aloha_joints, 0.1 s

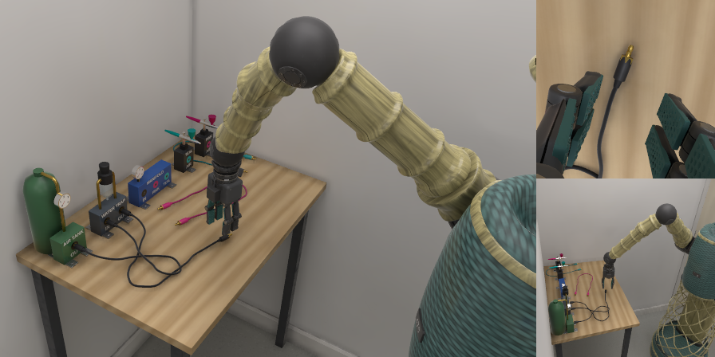R joints 131 -9 -32 114 55 -37 62, 639 -423 936, 1 0 -100, -79 61 -1, 50. Torso joints 676. Base. Camera 478 685 1856, 4 -82 -57, -99 -11 9
[2.282, -0.158, -0.563, 1.994, 0.967, -0.643, 1.084, 0.45, 0.676, 0.000, 0.000, 0.000]

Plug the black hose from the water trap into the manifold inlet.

[2.227, -0.133, -0.545, 1.963, 1.001, -0.610, 1.112, 0.29, 0.676, 0.000, 0.000, 0.000]
